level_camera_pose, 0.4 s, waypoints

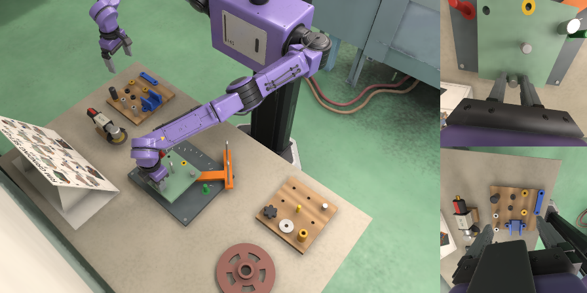R -421 943 1059, 0 100 0, 45 0 89, 94. L -252 1063 587, 0 100 0, 75 0 -66, 32. Base. Camera 1965, -3 82 57, 100 4 0
R395736515500600500545500589094 L437766397500600500575500434032 B500500500

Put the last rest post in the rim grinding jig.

L445752396500600500575500434032
